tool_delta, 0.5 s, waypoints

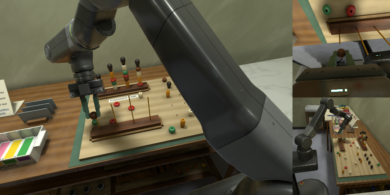R -228 384 415, 9 87 -49, 98 0 18, 27. Base. Camera 533, -6 61 79, 100 9 0

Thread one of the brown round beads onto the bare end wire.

R522500497500500500496 B500500500
